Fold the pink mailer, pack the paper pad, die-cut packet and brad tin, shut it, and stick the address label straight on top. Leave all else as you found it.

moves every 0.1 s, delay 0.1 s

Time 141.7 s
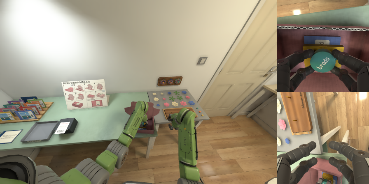C541 R564662347503591540494541409023t518480647i518519646m482519646r482480646e551634251 L506688361500600507400500506033t519524646i518475645m482476646r482523646e471635287

Li500499500m500499500r500501500
Lt500501500i500499500m500498500r500501500
Lt500502500i500498500m500498500r500502500
Lt500503500i500498500m500497500r500502500
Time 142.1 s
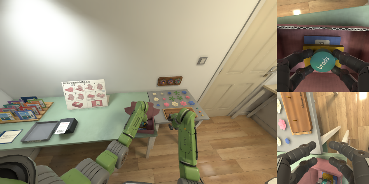C541 R564662347503591540494541409023t518480647i518519646m482519646r482480646e551634251 L506688361500600507400500506037t519526646i518473646m482474646r482525646e471635287

Lt500509500i500490500m500491500r500510500
Li500491500
Li500494500
hold
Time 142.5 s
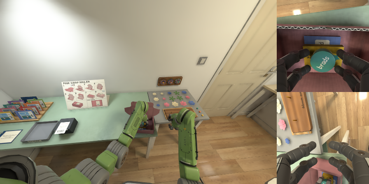C541 R564662347503591540494541409023t518480647i518519646m482519646r482480646e551634251 L506688361500600507400500506053t519534646i518465646m482466646r482534646e471635288

R497495500 L499496499t499501501i500499501m500498501
R492488503499499500500 L499489498
R484477507498499500500 L497477496
R477466510497500500500 L495464494
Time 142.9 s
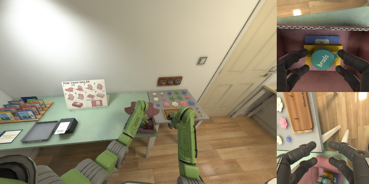C541 R562658348502592540495540408023t518480647i518519646m482519646r482480646e551633253 L506684360500600507400500506056t518536647i518464647m482464647r482535646e471634288

R471458512496500500500 L486462495500500501500t500494500i500506500m500506500r500495501
R469455514496500500500 L474472498500500502500t500489500i500511500m500512500r500489501
R468456516496500500500 L461489501500500503500t500488500i500512500m500512500r500488500
R466460519496500501500 L451506504500500503500t500497499i500504499m500504499r500496499
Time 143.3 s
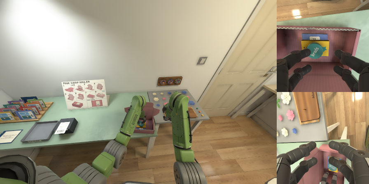C541 R550641354503594535494535406023t518480647i518519646m482519646r482480646e549624265 L498671359499600508400498506041t518528647i518471647m482471647r482528647e469633287

R464467523496500501500 L453520504499500503500t500493498i500510497m500510497r500490497
R462475528497500500500 L465530502t500497500i500504500m500503500r500497500
R461483532498500500500 L480535501t500496499i500505499m500505499r500495499
R461490533498500501500 L492536500501500501500t500501501i500499501m500499501r500501501
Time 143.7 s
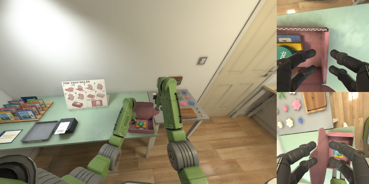C541 R535628365502596529494529405023t518480647i518519646m482519646r482480646e544610280 L481681361496600506400495506026t518521646i518479646m482479646r482521646e463636285

R467496528 L499530499i500499501
R476500520 L501521498
R486502511 L501511498
hold
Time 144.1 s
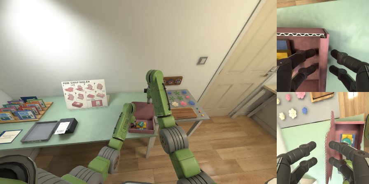C541 R522627376502596527494527404023t518480647i518519646m482519646r482480646e537603292 L480693360495600507400495506028t518522647i518478647m482479646r482521646e462639282

R500500499
hold
hold
hold
